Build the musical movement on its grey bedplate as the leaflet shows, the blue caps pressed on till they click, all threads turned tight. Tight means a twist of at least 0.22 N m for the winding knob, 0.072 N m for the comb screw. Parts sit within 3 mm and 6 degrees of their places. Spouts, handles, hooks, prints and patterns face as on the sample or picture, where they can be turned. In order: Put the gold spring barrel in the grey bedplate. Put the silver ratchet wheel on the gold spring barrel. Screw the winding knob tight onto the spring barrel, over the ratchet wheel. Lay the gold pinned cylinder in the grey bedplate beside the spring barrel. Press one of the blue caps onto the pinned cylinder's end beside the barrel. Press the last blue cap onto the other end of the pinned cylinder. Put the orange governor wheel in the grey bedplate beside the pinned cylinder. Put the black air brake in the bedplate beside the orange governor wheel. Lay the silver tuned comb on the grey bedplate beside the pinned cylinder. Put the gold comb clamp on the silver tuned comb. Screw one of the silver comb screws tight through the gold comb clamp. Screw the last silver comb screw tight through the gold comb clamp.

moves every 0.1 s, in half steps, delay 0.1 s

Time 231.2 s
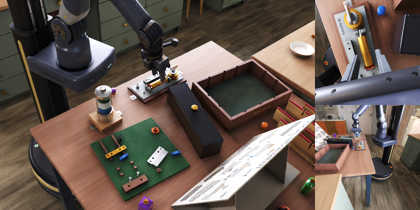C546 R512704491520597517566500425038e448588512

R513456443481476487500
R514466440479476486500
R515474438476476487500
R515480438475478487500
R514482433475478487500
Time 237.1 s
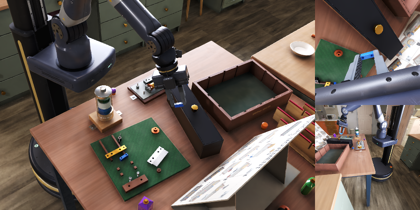C546 R527688442535591476592462489029e452593501

R494492600513532489500
R492500599517530498500
R489506594519530505500
R489508588520528510500
R489512580521526514500
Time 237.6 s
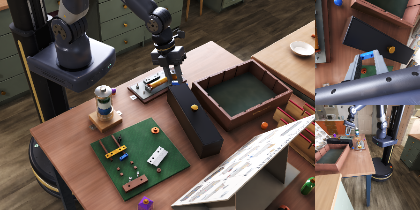C546 R526688469532592479583462459029e445587514

R489516578522526516500
R488518574520526518500
R489520570520524518500
R490528568520524520500
R489534563518524519500
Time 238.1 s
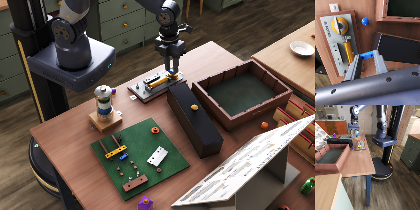C546 R523693489513599492574485435029e449588518

R490544559512520516500
R493552550508516510500
R496546532505510505500
R496534514
R497520503
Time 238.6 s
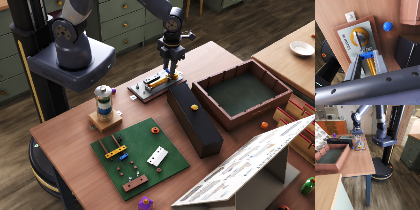C546 R522706502501600500564499423029e458591518

R498510501
hold
hold
hold
R499498498500502500500
hold
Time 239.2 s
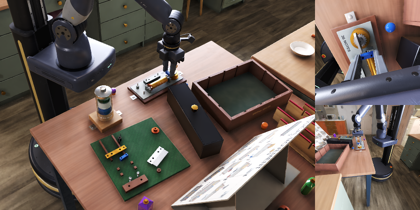C546 R522708503502600500564499423029e460592518

hold
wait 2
R498502499
R498504499502500499500
R498506499
R498506499
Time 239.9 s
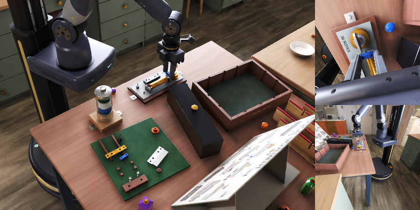C546 R522708502502600501564499423029e460592518

R498504499
R498504499
R498504499
R500504500
R500504500
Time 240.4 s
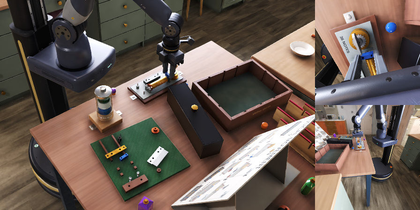C546 R522710502502600501564499423029e461593518

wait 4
R498504499
R496508501
R496514501
R494518500
R493522502
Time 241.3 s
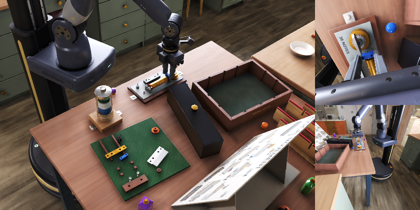C546 R522711502503600500564499423029e462593517

R493526502
R491530502
R491536502
hold
hold
R493520502
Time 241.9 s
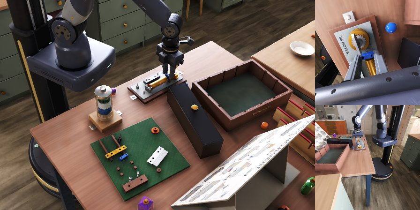C546 R522711502503600500564498423029e462593517

R498508501
R498500501
R500496500
R500494500
hold
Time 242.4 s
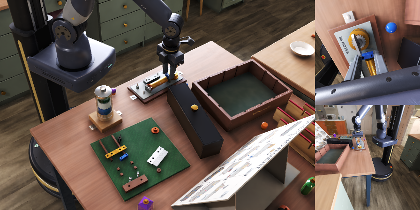C546 R522711502502600500564499423029e462593518

hold
R498496499
R498498499502500501510
R498498499502500501506
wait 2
R498498501
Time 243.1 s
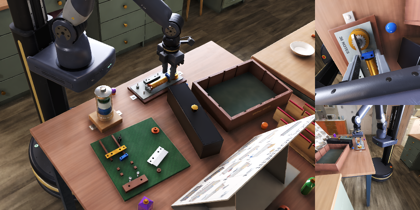C546 R522711502502600501564499423035e462593517

R498480499
R497458495500500500503
R490442477497506497500
R483440456495514495500
R479452440491522487500
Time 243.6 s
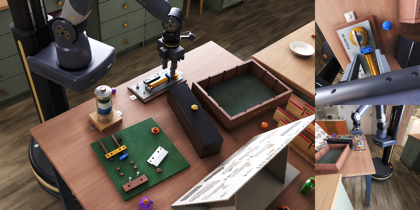C546 R521703500502600500562498422038e456591518

R478466434488526484500
R478476434486528482500
R480482435487528480500
R480486435487528480500
R480486435489528478500
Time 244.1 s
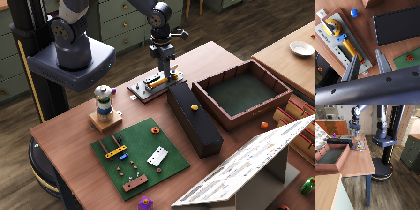C546 R516694483516598488541482410038e444586518

R479488432491528479500
R478490430491528479500
R478494428495528480500
R475494425497530481500
R471496422501532482500
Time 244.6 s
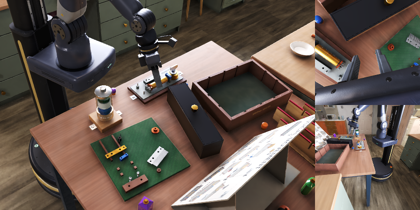C546 R510691464530592474511470405038e437585517

R471498422504532485500
R470500419509532488500
R469504421514532493500
R468508425517532498500
R467510429518530503500
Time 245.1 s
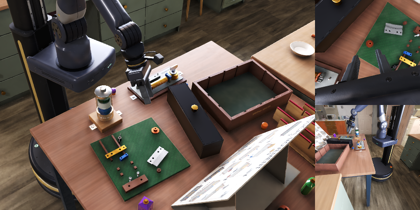C546 R502691443533590471478477405038e437586509

R470512434519528505500
R470514436521528508500
R471516438520528512500
R473518441519528513500
R473520445519528513500
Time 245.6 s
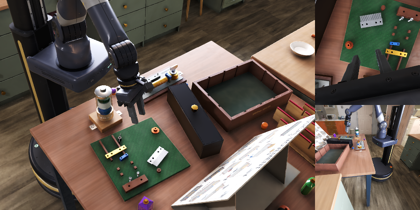C546 R493694424521596481454493412038e442592495

R473524447517528513500
R472530449517528515500
R474536450517526515500
R479546455511522511500
R481554462506518508500
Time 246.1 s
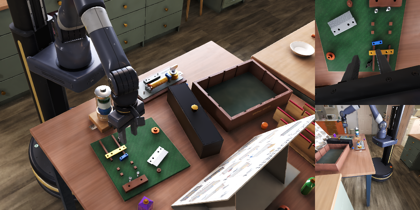C546 R486702410505600495433500426038e448603477

R488548476503512505500
R494532490
R497518497
R498510499
hold
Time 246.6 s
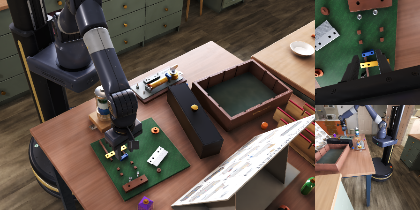C546 R483713403500600499426499433038e450611469

hold
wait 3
R499498504
hold
hold
hold
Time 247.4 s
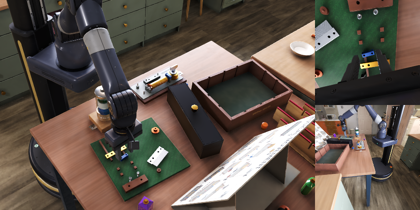C546 R483714404501600498426499433038e450611469

R499508502
R499516502
R499520502
R500520500
R500516500
R498512501
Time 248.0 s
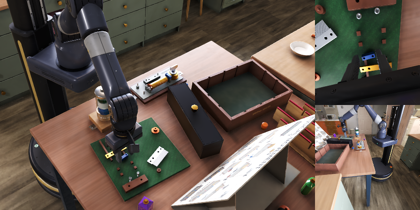C546 R484718404501600498426499433038e451613468

R498506501
hold
hold
R499498502500500500462
hold
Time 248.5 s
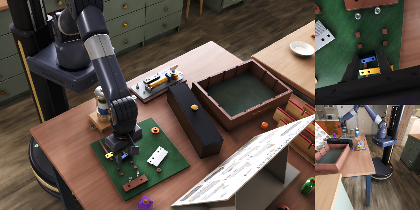C546 R483720404501600498426499433038e451614467

hold
hold
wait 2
R499476502
R503454505500498500500
R515444521497490497500
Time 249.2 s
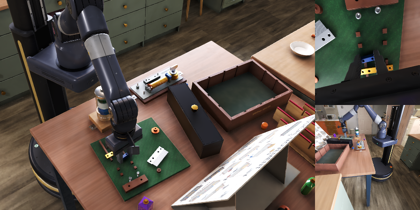C546 R483719404500600499426499433029e451613468

R529450537492480492500
R536462543487474488500
R532476542483472487500
R530484541481472487500
R528484543481472487500
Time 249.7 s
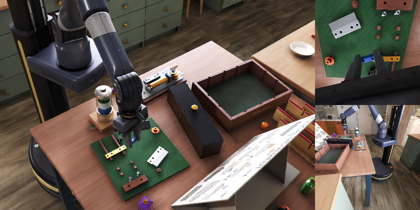C546 R491707412509599490440497420029e449603479

R527486545480472488500
R527488547480470488500
R526490549480470490500
R524492550479470494500
R520492555480470497500
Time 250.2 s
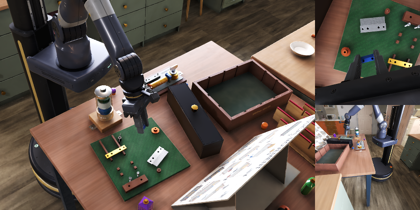C546 R499703425524594475463485408029e447594492

R519494559484468500500
R518494563486466505500
R515496566489466509500
R511498567492468514500
R509500567498468516500
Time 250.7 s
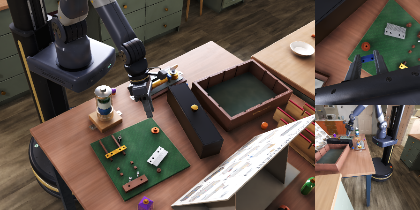C546 R505702441530590469493470405029e445590502

R506502564502468517500
R502502563505468520500
R498504562509470521500
R496504561511472522500
R495504559511472522500
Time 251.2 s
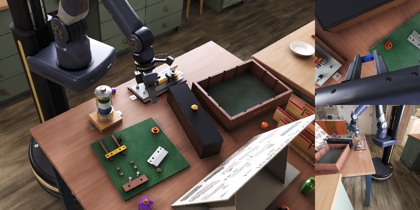C546 R506703459522595479526473407029e445588508

R493504556513472520500
R491506558516470519500
R489508557514472518500
R486512560512474516500
R486514560509478511500
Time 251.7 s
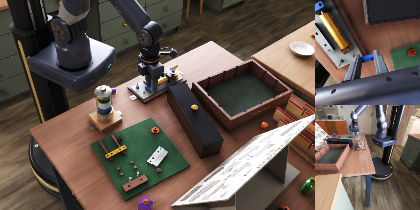C546 R505705475507600494554491416029e448589511

R487516546507486506500
R490518528504494501500
R494514515
R496506507500498500500
hold
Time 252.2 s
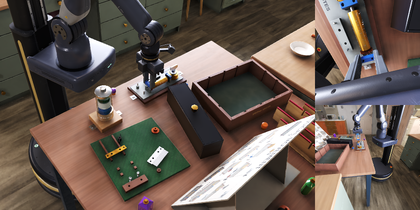C546 R502709486502600500563499423029e450589513

R498500499
hold
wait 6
R501502498
R501504498502502499500
R500504500
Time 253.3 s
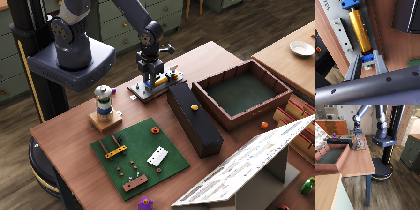C546 R502710486502600500564499423029e450589513

R499502502
R499502502
R498502499
R498504499
R498506499
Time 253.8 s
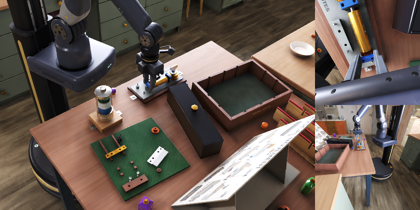C546 R502711486502600501563499423029e451589512

R500506500
R500506500
hold
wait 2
R498504501
R498510501
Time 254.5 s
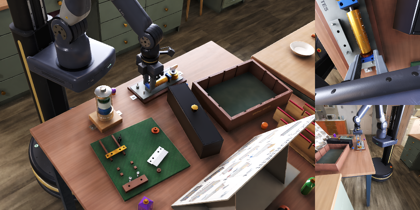C546 R502712486502600500563499423029e452590511

R496514501
R496518501
R495522503
R495526503
R493530502
R493534504
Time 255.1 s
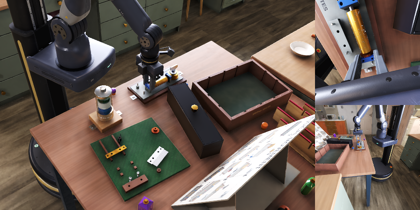C546 R502712486503600500563498423029e452590511

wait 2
R496520501
R498508499
R500500500
R500496500
hold
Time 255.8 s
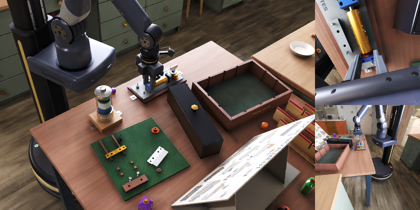C546 R502712486502600500563499423029e452590512

hold
R500498500
R500500500502500501510
R500500500502500501506
hold
hold
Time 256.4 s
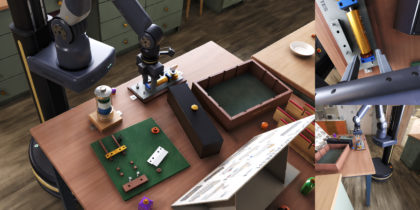C546 R502712486502600500563499423035e452590511

R498496499
R498478499
R500460494501502498493
R503458472502506492500
R508462448504514485500
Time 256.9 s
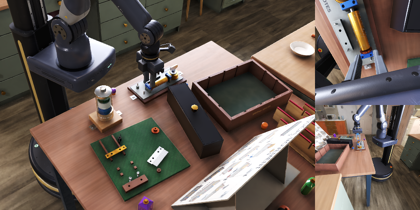C546 R502707484503600501563499422028e449589513

R510474434506518479500
R514482427505520474500
R515490423507522473500
R513494421509524475500
R514500417509524475500
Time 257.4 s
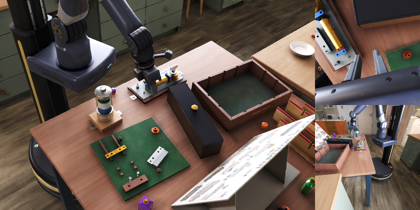C546 R506701465525597504546492412028e444588507

R515506415510524478500
R513512414513526481500
R513520414515526483500
R510530426512524485500
R507536444509520488500
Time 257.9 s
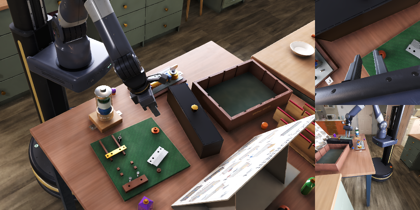C546 R509704442544590507523497403028e447595491

R505534466504512493500
R502528486
R499518496500502500500
R498508499500502500500
R500502500
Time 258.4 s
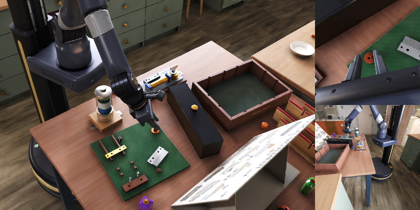C546 R510712435548587507515499401028e450601482

hold
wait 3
R498508501
R498516501
R498518501
R498518501
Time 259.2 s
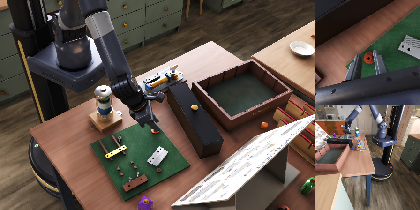C546 R510714435548587506514499401028e450602481

R498516501
R500510500
R500504500
hold
R498500501500500500481
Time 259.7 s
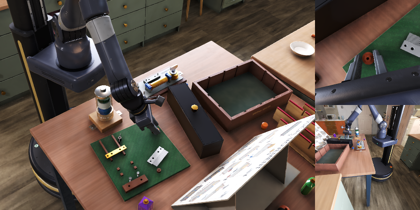C546 R510718435548587506515499401028e451604479

hold
hold
R500498500
hold
hold
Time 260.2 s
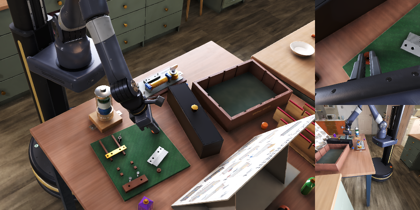C546 R510718435548587506514499401012e451604479

hold
R498480501
R497460503501498498500
R494448523499492498500
R488446544497484497500
R481454570497474497500
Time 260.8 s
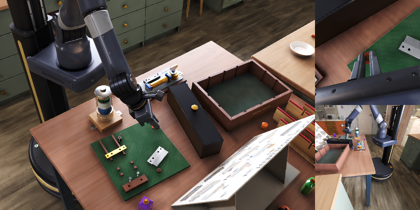C546 R509711437549587507517499401012e449600483

R477470587497468497500
R476484595499468498500
R474492597500466500500
R472500596501466502500
R473506592503468505500
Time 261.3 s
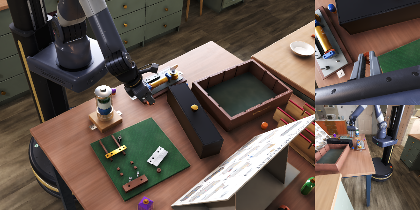C546 R504704460547587518544495410012e443591496

R476514581503472505500
R480520565503478503500
R486522544502486501500
R492520521
R495514509
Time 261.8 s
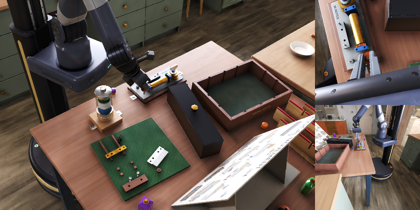C546 R498708480539587529563498422012e443589501

R499506504
R499502502
R500500500500498500500
hold
hold
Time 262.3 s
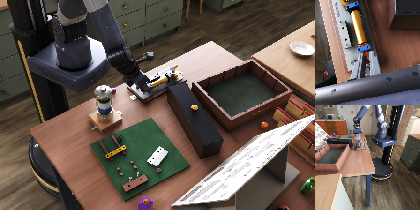C546 R498710481538587530564498423012e444590500

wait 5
R498502501
R498506501
R498506499
R500506500
R500506500
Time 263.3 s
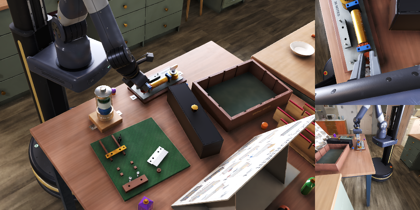C546 R498711481538587530564498423012e444590500

R498506499
R498506499
R500508500
R499510502
R498512499
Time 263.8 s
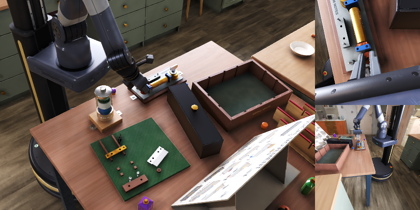C546 R498713481538587530564499423012e446591498

R498512499
R500510500
hold
hold
hold
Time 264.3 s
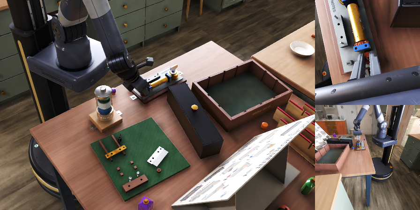C546 R498716481538587530564499423012e447592497

R498500499500500500510
R498500499500500500507
hold
hold
R499488502
R499466502
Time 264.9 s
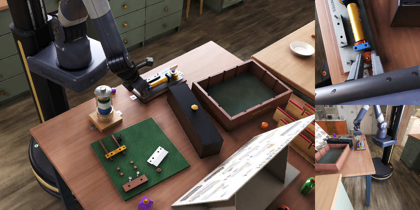C546 R498716481538587530564499423019e447593496

R508452488498496501500
R524452465493490502500
R535462445487484501500
R536476435481478501500
R532486428475476500500
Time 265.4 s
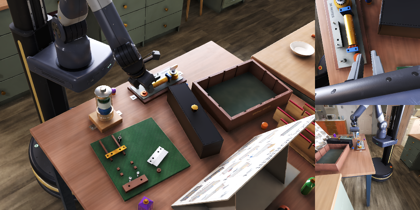C546 R503705472535590527571494430019e445590500

R527492424473476499500
R518494418473474501500
R506496417474474503500
R491498412476474506500
R473502414477474510500
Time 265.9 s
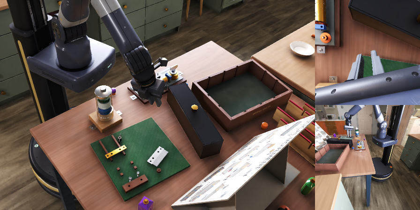C546 R508703450528595512586481452019e449594495

R458506418479472515500
R445508427485472517500
R432512438488472520500
R423516448490470520500
R422520458493472519500
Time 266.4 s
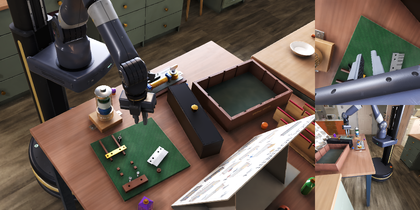C546 R494705430510599503597490480019e449598486

R426524468494476515500
R441526480495484509500
R463526490497492503500
R481520495
R490512497
